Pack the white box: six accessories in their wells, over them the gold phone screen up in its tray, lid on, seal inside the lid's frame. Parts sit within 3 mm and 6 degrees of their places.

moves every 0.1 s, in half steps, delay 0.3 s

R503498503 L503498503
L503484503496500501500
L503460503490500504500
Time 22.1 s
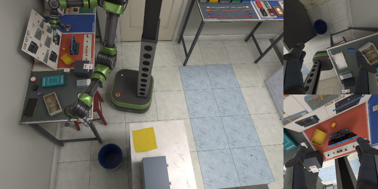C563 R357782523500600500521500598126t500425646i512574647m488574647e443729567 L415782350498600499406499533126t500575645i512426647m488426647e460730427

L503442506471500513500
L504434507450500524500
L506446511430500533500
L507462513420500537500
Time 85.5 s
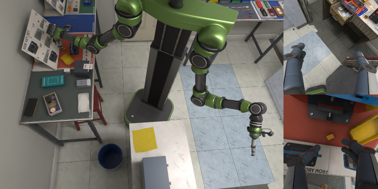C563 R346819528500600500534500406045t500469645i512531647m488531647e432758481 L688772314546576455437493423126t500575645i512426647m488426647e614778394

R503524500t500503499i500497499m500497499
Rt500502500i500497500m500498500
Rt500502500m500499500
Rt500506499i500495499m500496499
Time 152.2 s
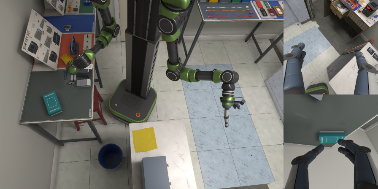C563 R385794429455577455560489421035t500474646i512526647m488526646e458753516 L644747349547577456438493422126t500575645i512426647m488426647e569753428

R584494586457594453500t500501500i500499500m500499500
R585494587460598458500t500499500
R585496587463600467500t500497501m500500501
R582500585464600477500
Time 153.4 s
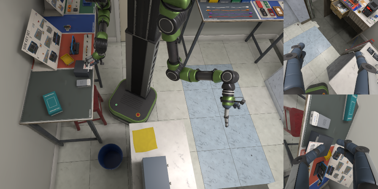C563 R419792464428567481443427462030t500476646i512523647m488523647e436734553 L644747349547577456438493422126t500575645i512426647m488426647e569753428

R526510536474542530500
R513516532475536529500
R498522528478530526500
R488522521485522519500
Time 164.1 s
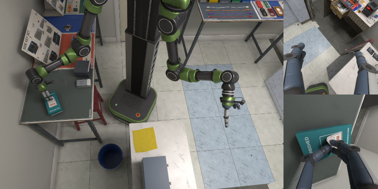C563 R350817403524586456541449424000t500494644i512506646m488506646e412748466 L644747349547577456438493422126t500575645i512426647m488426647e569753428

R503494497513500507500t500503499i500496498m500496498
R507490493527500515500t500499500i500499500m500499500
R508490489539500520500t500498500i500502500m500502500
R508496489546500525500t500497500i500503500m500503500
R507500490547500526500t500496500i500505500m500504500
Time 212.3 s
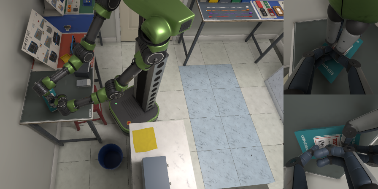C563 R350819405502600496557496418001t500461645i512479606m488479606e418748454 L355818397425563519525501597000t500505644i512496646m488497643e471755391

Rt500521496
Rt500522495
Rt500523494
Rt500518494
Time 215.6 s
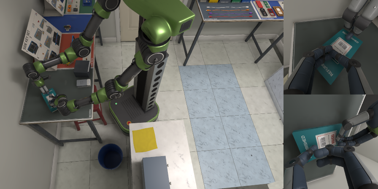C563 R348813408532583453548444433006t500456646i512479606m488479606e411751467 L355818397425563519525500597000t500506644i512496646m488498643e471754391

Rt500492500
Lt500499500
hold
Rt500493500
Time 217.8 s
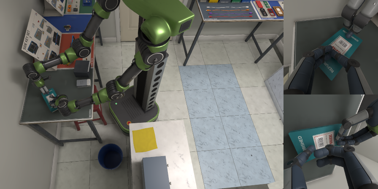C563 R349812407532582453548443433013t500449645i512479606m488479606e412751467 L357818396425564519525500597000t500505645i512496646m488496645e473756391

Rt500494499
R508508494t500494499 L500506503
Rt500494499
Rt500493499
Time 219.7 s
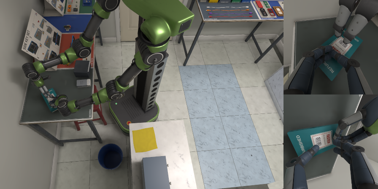C563 R349809407532583454548445432033t500465645i512514646m488514646e413752467 L356818396425564519525500597000t500504645i512495646m488496645e473756391

R489498517510500507500t500512500
R492498517511500508500t500503499i500497499m500497499
R495502511513500510500t500511495i500490496m500490496
R499506507516500510500t500503499i500499500m500499500
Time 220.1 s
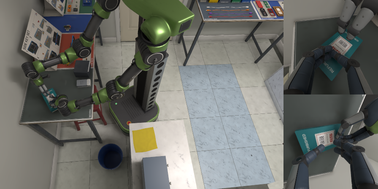C563 R347809409529586458550449430020t500477645i512515646m488515646e413752467 L356818396425564519525500597000t500504645i512495646m488496645e473756391

R501510501516500510500t500512496i500494498m500494498 Lm500501501
R504510499516500510500t500517493i500490496m500490496
R504510499513500510500t500496502i500503501m500503501
R501510501511500508500t500492505i500508503m500508503
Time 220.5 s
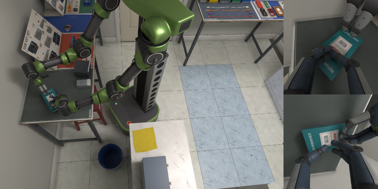C563 R346809411525590465552457426007t500486643i512510645m488510645e413752465 L356818396425564519525500597000t500504645i512495646m488496645e473756391

R500510503510500507500t500489506
R499510501509500505500
R499506501507500507500
R500506500506500506500
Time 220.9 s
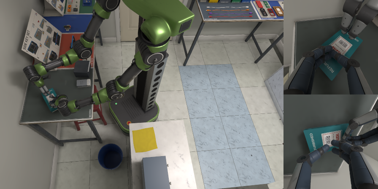C563 R346811411521593470554464424008t500486644i512511645m488511645e414752464 L357818396425564519525500597000t500504645i512495646m488496645e473756391

R501504501
hold
hold
hold
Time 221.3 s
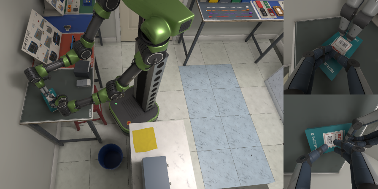C563 R346812411518595474555469423013t500484646i512515647m488515647e415751463 L357818396425564519525500597000t500504645i512495646m488496645e473756391

R500508503
R499518504
R499526504
R500526503
R501522501 Lt500498499
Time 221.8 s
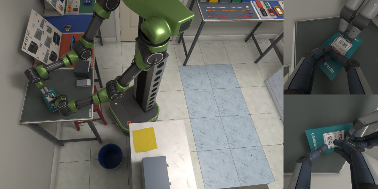C563 R346813411518595475555469422014t500484646i512515647m488515647e415752463 L357818396425564519525500597000t500504645i512495646m488496645e473756391

R504516499
R504510496
R506506494
R506504494
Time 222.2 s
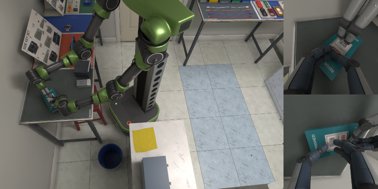C563 R346817411518595475555469422014t500484646i512515647m488515647e415751463 L356818396425564519525500597000t500505645i512495646m488496645e473756391

R506502494
R506502494
R506502494
Rt500499500
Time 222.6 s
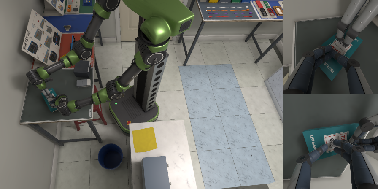C563 R346818410518595475555469422013t500484645i512515647m488515647e415751463 L357818396425564519525500597000t500505645i512495646m488496645e473756391

hold
hold
hold
hold
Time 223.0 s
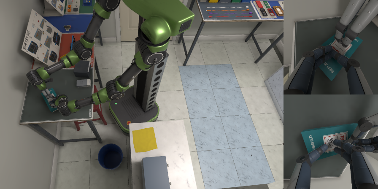C563 R347818410518595475555469422015t500483645i512515647m488515647e415751462 L356818396425564519525500597000t500505645i512495646m488496645e473756391

hold
Rt500501500
R503500500t500496500i500505500m500505500 L503502503
R499496504t500489500i500510500m500510500 L506484503
R496490510501498501500t500487500 L513462501
R496482510507500504500t500487501 L537440502
R501476504513500510500t500489501 L567428503
R510480493519500515500t500495500 L599430506
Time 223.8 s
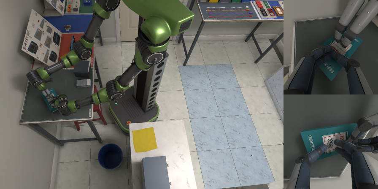C563 R347818409518595475555469422019t500482645i512518647m488518647e415751462 L357817396426564519525500597000t500505645i512495646m488496646e473756391

R517488483522500518500t500502500 L618438508
R519498477526500519500t500505500 L629446507t500497499
R521502476526500519500t500505500 L632450507
R517504477523500517500 L630454509
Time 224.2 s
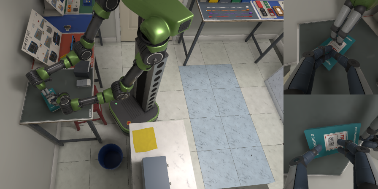C563 R346815410513597481556477421039t500468645i512525647m488525647e417751461 L366807397426564519525500597000t500505645i512495646m488496646e488764395

R514504483517500514500 L626456510
R511512488511500508500 L611462509
R510520493 L588468510
R506522497 L558478506
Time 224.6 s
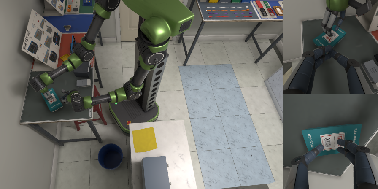C563 R349816407504600494558492419034t500473645i512525647m488525647e419750456 L385800397426564519525500597000t500504645i512495646m488496646e506769399

R503522497
hold
R501504501
R501480504497500497500
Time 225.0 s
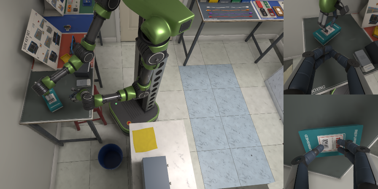C563 R350818405502600498558497419034t500473645i512525647m488525647e419749454 L398795398425564519525500597000t500504645i512495646m488496646e516770403

R499452507491500495500
R497428509489500492500
R496420510489500492500
R499438510
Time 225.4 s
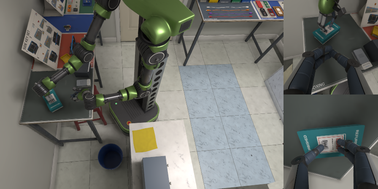C563 R350818405502600498558497419034t500474645i512525647m488525647e419749454 L399795398426564519525500597000t500504645i512495646m488496646e516770403

hold
hold
hold
hold
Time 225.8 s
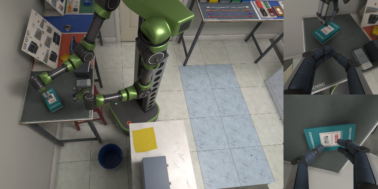C563 R349808406505600492558491419034t500474645i512525647m488525647e419750457 L399795398426564519525500597000t500504645i512495646m488496646e516770403

hold
R519488515492500511500t500496500i500505500m500505500 Lt500498500i500501500m500501500
R539476532484502526500t500487500i500513500m500513500 Lt500514506i500485505m500485505
R563464552473502543500t500480500i500521500m500521500 Lt500543508i500465507m500465507
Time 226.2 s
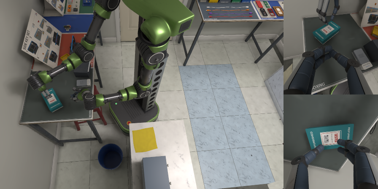C563 R349807406506599492558490419034t500474645i512525647m488525647e418750457 L399795398426564519525500597000t500504645i512495646m488496646e516770403

R583452569464504554500t500474500i500526500m500526500 Lt500567501i500442503m500442503
R598444580459504563500t500473500i500528500m500528500 Lt500556496m500451499
R605440587456504569500t500472500i500528500m500528500 Lt500535492i500460493m500460493
R596444579460504564500t500480500i500522499m500522499 Lt500514495
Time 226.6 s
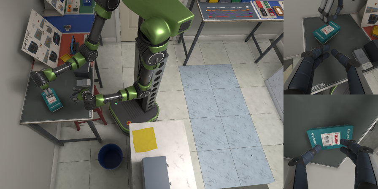C563 R354803410493598484558491419062t500460646i512539647m488539647e432761469 L399795398426564520525500597035t500527653i512476652m488476652e516770403

R578452566466504553500t500487500 Lm500488496
R552464544477502536500t500494499
R529480525i500502500
hold
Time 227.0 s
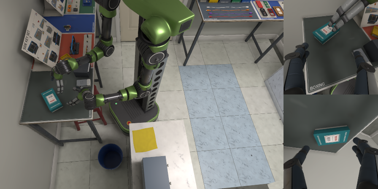C563 R366796421464587467559494420121t500431646i512568647m488569647e452769488 L399795398426564520525500597125t500573646i512431649m488431648e516770403

hold
hold
hold
hold
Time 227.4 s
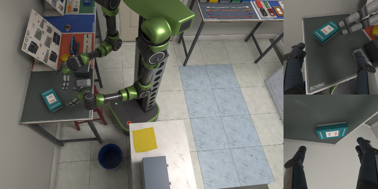C563 R372792426451577459559495420126t500425645i512574646m488574646e462770500 L399795398426564519525500597126t500575646i512426647m488426647e516770403

hold
hold
hold
hold
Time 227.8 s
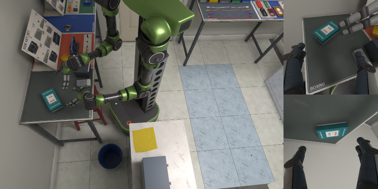C563 R372792426451577459559495420126t500425645i512574647m488574646e463770500 L399795398426564519525500597126t500575646i512426647m488426647e516770403

hold
hold
hold
hold
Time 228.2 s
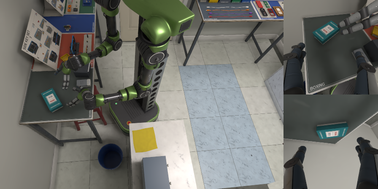C563 R372792426451577459559495420126t500425645i512574647m488574646e463770500 L399795398426564519525500597126t500575646i512426647m488426647e516770403

hold
hold
hold
hold
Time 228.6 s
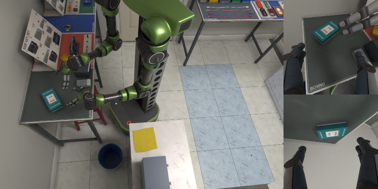C563 R372792426451577459559495420126t500425645i512574647m488574646e463770500 L399795398426564519525500597126t500575646i512426647m488426647e516770403

done
